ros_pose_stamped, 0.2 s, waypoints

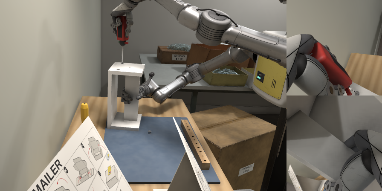R 701 -104 158, 3 100 0, 100 -3 3, 20, tips 15 25 131, 23 67 131, 7 55 130, -11 65 131. L 747 -206 430, -5 -7 -100, -67 74 -2, 35, tips 14 -25 133, 24 -78 135, 5 -75 135, -11 -46 60. Base. Camera 805 1023 590, -13 -93 -35, -99 12 6
right_pose: {position: {x: 0.7005, y: -0.1040, z: 0.1578}, orientation: {x: -0.503, y: -0.499, z: -0.514, w: 0.484}}
right_gripper: {position: 0.0197}
right_thumb: {thumb_x: 0.0146, thumb_y: 0.0250, thumb_z: 0.1311}
right_index: {index_x: 0.0232, index_y: 0.0668, index_z: 0.1310}
right_middle: {middle_x: 0.0067, middle_y: 0.0549, middle_z: 0.1304}
right_ring: {ring_x: -0.0105, ring_y: 0.0648, ring_z: 0.1306}
left_pose: {position: {x: 0.7468, y: -0.2062, z: 0.4302}, orientation: {x: 0.360, y: -0.932, z: 0.023, w: 0.033}}
left_gripper: {position: 0.0353}
left_thumb: {thumb_x: 0.0145, thumb_y: -0.0251, thumb_z: 0.1331}
left_index: {index_x: 0.0245, index_y: -0.0776, index_z: 0.1354}
left_middle: {middle_x: 0.0047, middle_y: -0.0755, middle_z: 0.1347}
left_ring: {ring_x: -0.0111, ring_y: -0.0465, ring_z: 0.0602}
base: {forward: 0.0000, left: 0.0000, turn_left: 0.000}

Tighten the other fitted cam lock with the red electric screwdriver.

right_pose: {position: {x: 0.7000, y: -0.1044, z: 0.1587}, orientation: {x: -0.503, y: -0.505, z: -0.512, w: 0.480}}
right_gripper: {position: 0.0047}
right_thumb: {thumb_x: 0.0116, thumb_y: 0.0668, thumb_z: 0.1152}
right_index: {index_x: 0.0229, index_y: 0.0533, index_z: 0.1276}
right_middle: {middle_x: 0.0059, middle_y: 0.0471, middle_z: 0.1271}
right_ring: {ring_x: -0.0105, ring_y: 0.0622, ring_z: 0.1302}
left_pose: {position: {x: 0.7480, y: -0.2061, z: 0.4144}, orientation: {x: 0.344, y: -0.938, z: 0.017, w: 0.033}}
left_gripper: {position: 0.0206}
left_thumb: {thumb_x: 0.0203, thumb_y: -0.0715, thumb_z: 0.1126}
left_index: {index_x: 0.0223, index_y: -0.0494, index_z: 0.1263}
left_middle: {middle_x: 0.0054, middle_y: -0.0518, middle_z: 0.1249}
left_ring: {ring_x: -0.0111, ring_y: -0.0462, ring_z: 0.0600}
base: {forward: -0.0001, left: 0.0000, turn_left: 0.000}
